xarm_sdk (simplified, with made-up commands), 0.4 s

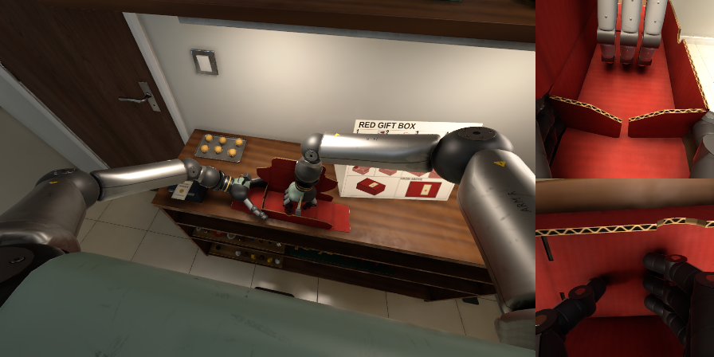R 493 -30 21, 2 0 -100, 0 100 0, 35, tips 0 -27 145, 23 26 147, 0 25 146, -23 26 146. L 492 89 30, 2 -90 -43, -100 -2 -2, 118, tips 0 72 146, 23 -66 147, 0 -64 147, -23 -65 147. Base. Head 11 55. Camera 123 18 707, 56 11 -82, 19 -98 0
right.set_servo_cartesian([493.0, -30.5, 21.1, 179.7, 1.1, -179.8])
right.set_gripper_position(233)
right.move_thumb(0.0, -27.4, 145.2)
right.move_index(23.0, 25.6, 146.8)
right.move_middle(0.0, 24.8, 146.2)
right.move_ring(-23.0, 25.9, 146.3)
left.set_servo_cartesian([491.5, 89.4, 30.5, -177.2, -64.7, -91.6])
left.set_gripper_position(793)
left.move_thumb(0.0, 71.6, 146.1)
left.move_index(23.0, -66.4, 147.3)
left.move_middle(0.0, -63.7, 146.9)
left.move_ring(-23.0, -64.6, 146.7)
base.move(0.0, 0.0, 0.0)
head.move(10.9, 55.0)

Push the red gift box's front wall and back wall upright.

right.set_servo_cartesian([484.7, -60.5, 50.1, 173.8, 2.7, -179.4])
right.set_gripper_position(266)
right.move_thumb(0.0, -29.1, 145.1)
right.move_index(23.0, 33.4, 148.3)
right.move_middle(0.0, 27.8, 146.2)
right.move_ring(-23.0, 27.9, 146.3)
left.set_servo_cartesian([492.2, 84.3, 30.2, -179.7, -64.6, -89.5])
left.set_gripper_position(692)
left.move_thumb(0.0, 61.6, 149.3)
left.move_index(23.0, -66.4, 147.5)
left.move_middle(0.0, -53.5, 148.6)
left.move_ring(-23.0, -50.6, 149.7)
base.move(0.1, -0.2, -0.1)
head.move(10.8, 54.8)
